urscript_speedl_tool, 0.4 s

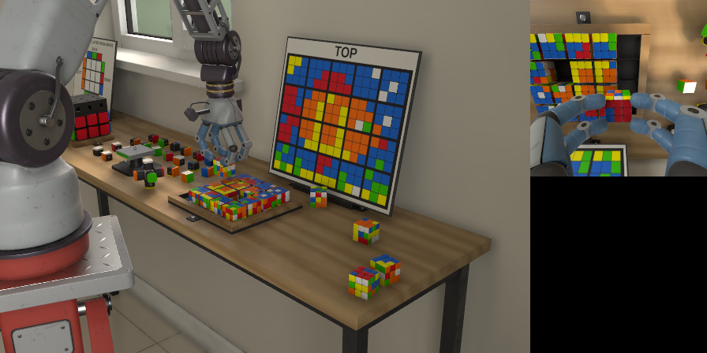R -100 425 1270, 1 100 0, -67 1 74, 29, tips 18 -23 130, 18 22 130, -18 22 130, -18 -22 131. Base. Camera 1286, -1 34 94, 100 2 0

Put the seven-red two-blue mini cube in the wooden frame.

speedl(in_tool([0.013, 0.036, 0.004, 0.00, 0.00, 0.00]), a=5)
rq_move(227)
set_thumb([0.000, 0.000, 0.000])
set_index([0.000, 0.000, 0.000])
set_middle([0.000, 0.000, 0.000])
set_ring([0.000, 0.000, 0.000])
set_base([0.000, 0.000, 0.000])
